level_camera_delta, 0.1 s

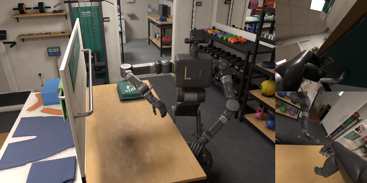R 129 854 1354, 8 100 -4, 89 -9 -45, 50, tips 15 14 124, 21 79 126, 4 79 125, -13 79 122, -28 82 109. L 342 1104 1208, -52 56 -64, 35 83 43, 17, tips 15 -31 125, 21 -64 126, 4 -63 125, -12 -63 122, -28 -65 109. Base. Camera 1837, -2 44 90, 100 3 0

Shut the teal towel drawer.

R500500500500500500501t500499500i500500500m500501500r500500500l500500500 L518496504500500500537t500516500i501467497m500485501r500486500l500485500
